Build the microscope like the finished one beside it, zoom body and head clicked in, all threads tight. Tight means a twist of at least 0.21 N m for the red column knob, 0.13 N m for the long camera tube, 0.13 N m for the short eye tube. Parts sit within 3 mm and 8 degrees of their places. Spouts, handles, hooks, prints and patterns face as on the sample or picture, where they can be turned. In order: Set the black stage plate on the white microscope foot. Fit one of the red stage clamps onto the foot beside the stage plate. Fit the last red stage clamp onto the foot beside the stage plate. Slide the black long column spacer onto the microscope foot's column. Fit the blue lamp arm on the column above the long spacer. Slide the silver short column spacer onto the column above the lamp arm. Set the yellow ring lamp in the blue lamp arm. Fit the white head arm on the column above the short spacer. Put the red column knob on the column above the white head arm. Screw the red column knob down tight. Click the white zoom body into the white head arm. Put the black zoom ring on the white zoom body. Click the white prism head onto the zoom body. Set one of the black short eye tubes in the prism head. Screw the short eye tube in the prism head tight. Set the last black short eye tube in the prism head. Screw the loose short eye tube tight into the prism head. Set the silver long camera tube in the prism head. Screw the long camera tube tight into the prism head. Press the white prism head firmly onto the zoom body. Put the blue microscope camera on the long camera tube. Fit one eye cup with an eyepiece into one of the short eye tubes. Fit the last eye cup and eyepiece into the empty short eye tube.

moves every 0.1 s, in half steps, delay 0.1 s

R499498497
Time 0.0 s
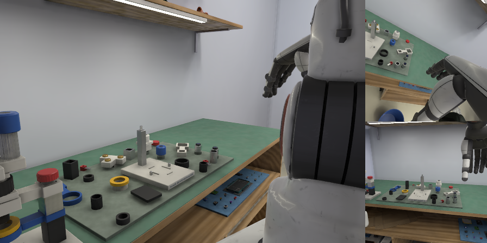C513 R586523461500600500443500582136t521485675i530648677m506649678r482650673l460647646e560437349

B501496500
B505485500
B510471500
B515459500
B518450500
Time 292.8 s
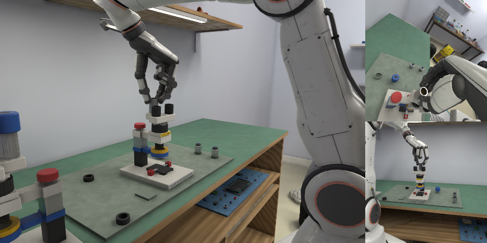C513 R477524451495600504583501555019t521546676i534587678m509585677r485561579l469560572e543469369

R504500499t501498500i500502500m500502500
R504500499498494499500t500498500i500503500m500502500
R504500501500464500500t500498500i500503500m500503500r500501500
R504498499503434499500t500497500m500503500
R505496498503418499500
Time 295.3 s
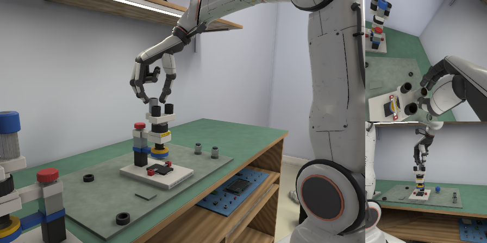C513 R477525452496600504402497478030t521541676i534592678m509592678r486557594l469556585e560466368

R498498499501416498500t500505500i499495500m500494500
R498500499499426497500
R499500497499432497500t500504500i500495500
R499498497499454497500t500500499i500499500
R498498499497482497500t500504499i500497499m500498499r500500498l501500498
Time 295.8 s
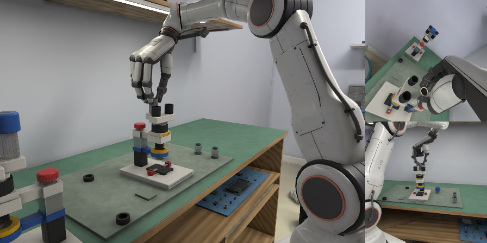C513 R477524452495600504440500420021t521544677i534587679m509586678r486557594l469556585e547474389

Rt501508498i499496498m500496498r500500496l501501496
R501500498t501510498r500500496
R501498496500502500500i499495499m499496499r500500496l501501496
R503498499500524500500r500500496l501501497
R504498499497554501500r500500496l501501497
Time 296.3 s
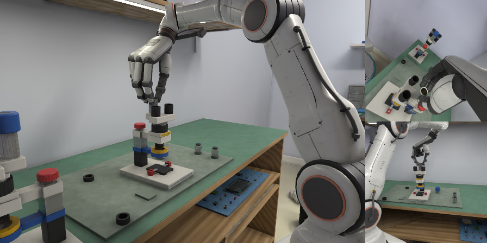C513 R476525452496600503441500419019t521546676i533587678m509585678r486557589l470557580e545476392

R504498499497570503500m500496498r500501496l500501497
R504498499499578504500
R504498499499584504500r500501496l500501497
R504498499501584504500
R504498499501578504500r499501496l500501497
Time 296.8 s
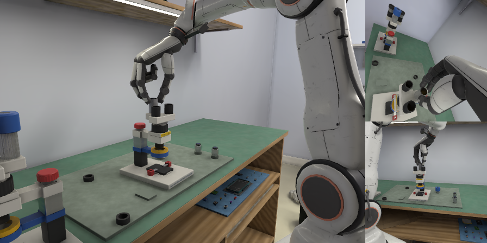C513 R477525452497600501403498476019t521546676i533587678m509585677r486558583l470559575e556467375

R505498498501576504500
R505498498501570503500
R503498497501562503500r500502499l500500499
R503498499501556503500
R504498499501556503500
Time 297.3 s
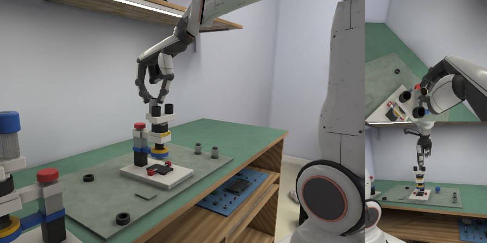C513 R477524452496600501409496541019t521546676i533587678m509585677r486559580l469559573e566464356

R504498499500554500500
R503498497500552500500
R503500499500554500500
R503498499500554500500
R503498499500554500500
